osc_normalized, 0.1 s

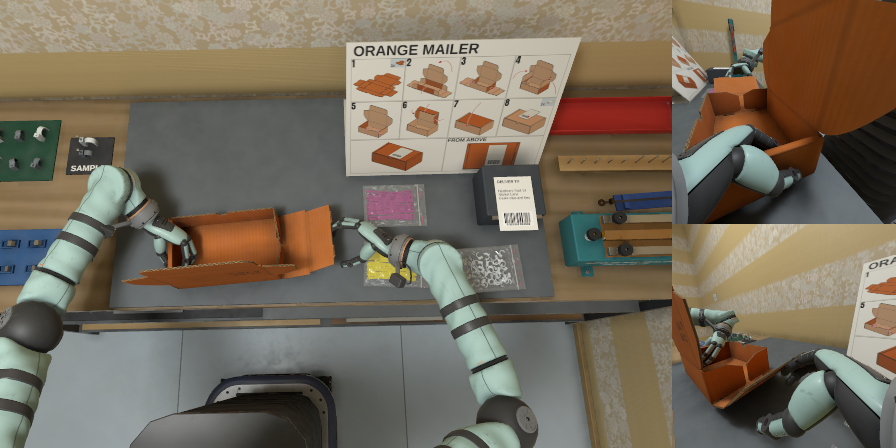R 480 -218 866, -20 78 -59, 91 37 18, 55, tips 13 7 105, 18 78 105, 3 72 105. L 454 115 833, -71 4 -70, 2 100 4, 4, tips 17 -32 104, 18 -48 105, 3 -49 102. Base. Camera 256 -209 1808, 28 0 -96, -2 -100 0

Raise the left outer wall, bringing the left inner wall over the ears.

[-0.002, 0.027, 0.018, 0.001, -0.130, 0.073, -0.78, 0.000, 0.000, 0.000, 0.000, 0.007, -0.002, 0.000, 0.000, 0.000, 0.000, 0.000, 0.000, 0.000, 0.000, 0.000, 1.00, 0.000, 0.000, 0.000, 0.000, 0.000, 0.000, 0.000, 0.000, 0.000, 0.000, 0.000, 0.000]
